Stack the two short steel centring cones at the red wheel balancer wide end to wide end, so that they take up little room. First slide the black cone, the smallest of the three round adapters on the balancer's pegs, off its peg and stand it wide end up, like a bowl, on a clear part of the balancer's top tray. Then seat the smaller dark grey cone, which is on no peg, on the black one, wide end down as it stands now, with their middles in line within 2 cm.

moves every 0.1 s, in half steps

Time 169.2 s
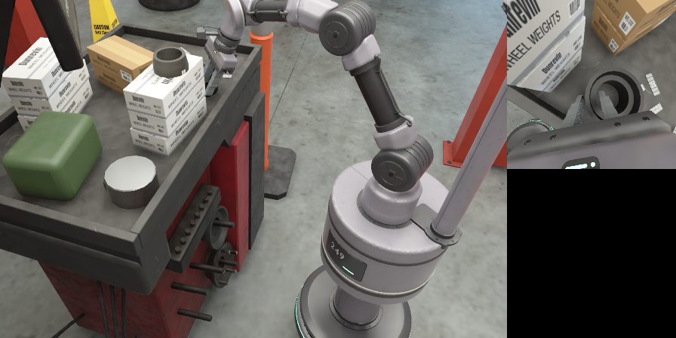C544 R462672523459591504455477586033e550598470

hold
hold
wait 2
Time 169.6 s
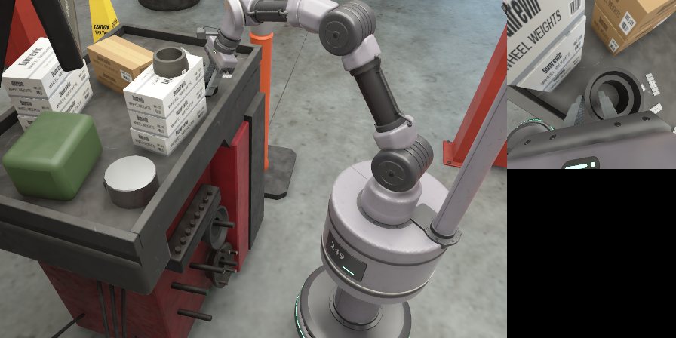C544 R462672523459591504455476586032e550597470

R504470494
R507438488
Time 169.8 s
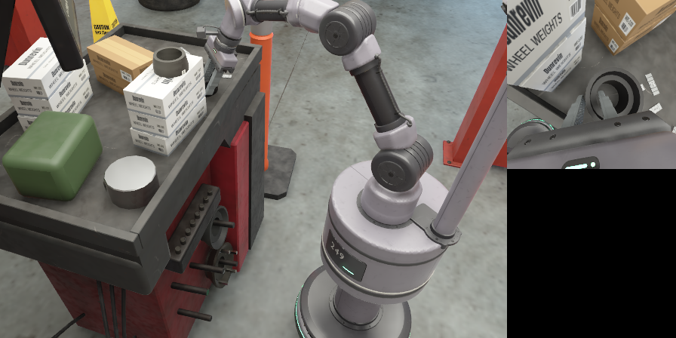C544 R462670522459591504455476586032e551597469

R509418487498506502500
R509412493494512504500
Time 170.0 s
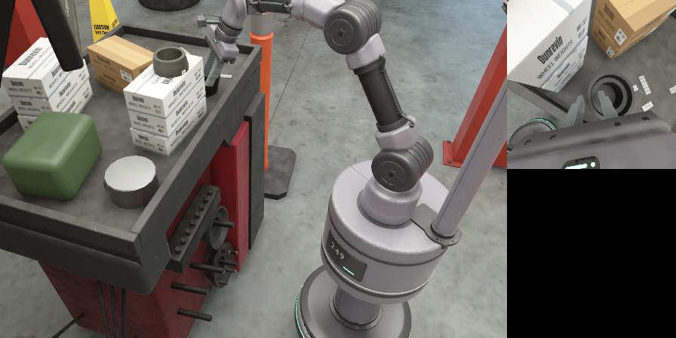C544 R463661521459591504457477587032e553595467

R508404501492516505500
R506396502491520507500
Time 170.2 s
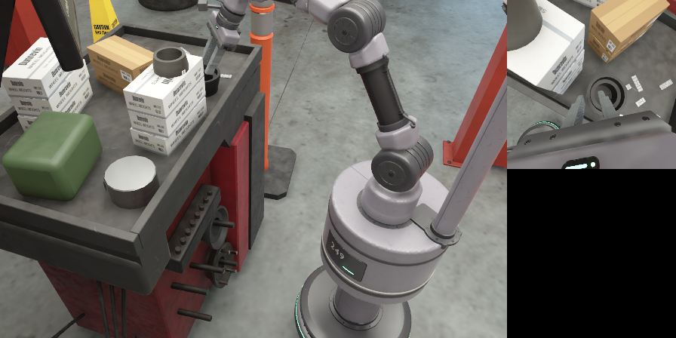C544 R464650521457590504463478590032e555594467

R502394498489522507500
R497398488489522507500
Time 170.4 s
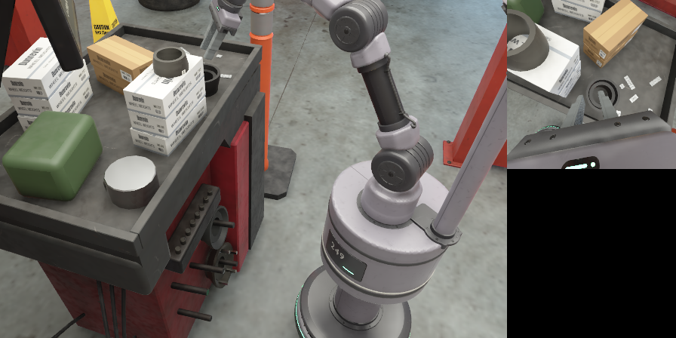C544 R465638520455589505471481594032e555594467

R486410467488522505500
R476420442486522505500
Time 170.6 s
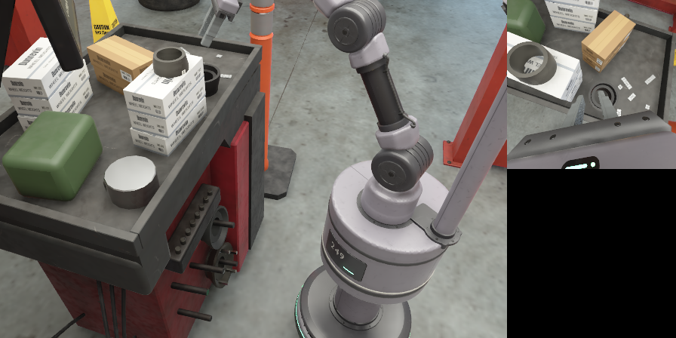C544 R464628517453588505480484597032e554594467

R469432426486522505500
R465442418484520505500
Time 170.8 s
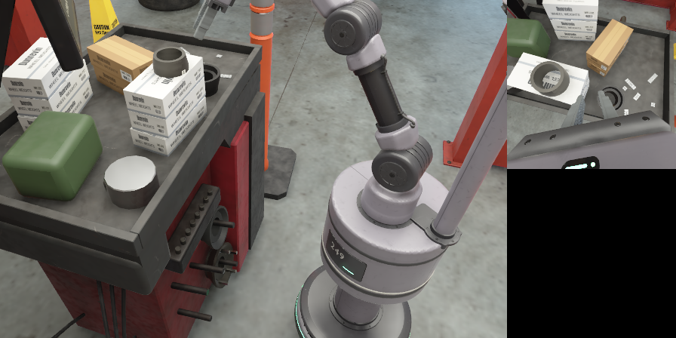C544 R461620509452588504489489599032e552594464

R458460411484520503500
R452480409484520501500
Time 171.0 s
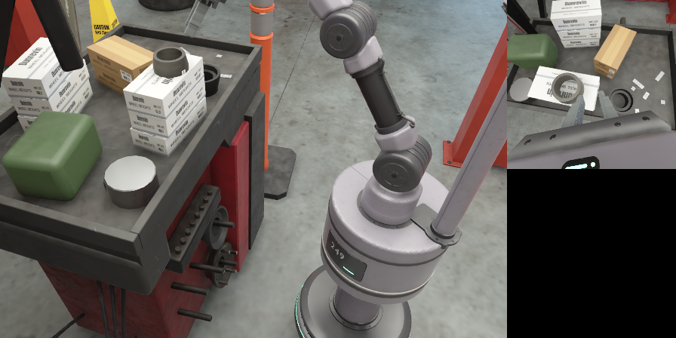C544 R456615499451587503497495600032e548595462

R450496410482518501500
R453504419484516499500
